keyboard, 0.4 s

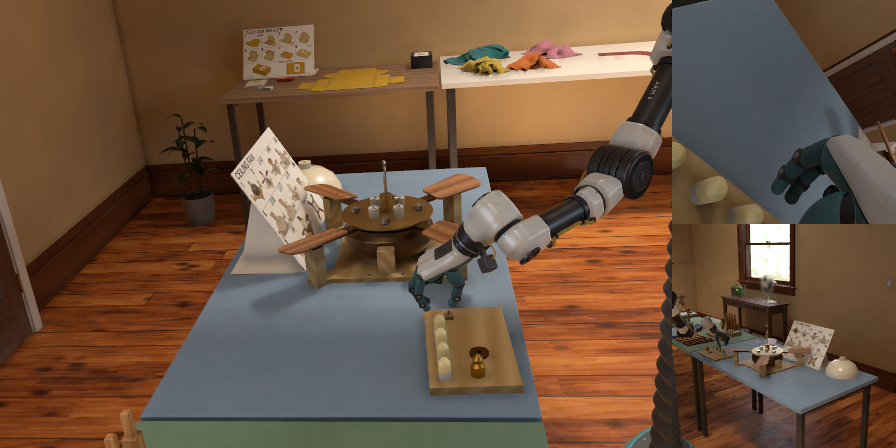R 137 677 1209, 3 97 26, -99 0 13, 33, tips 14 23 124, 24 70 125, 6 71 125, -10 40 66, -21 39 60. Base. Camera 1524, -4 38 92, 100 9 0

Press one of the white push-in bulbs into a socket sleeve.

> f17 x3 thumb 1 4 -1 index 0 -1 -1 middle 0 -1 -1 little 0 1 -1
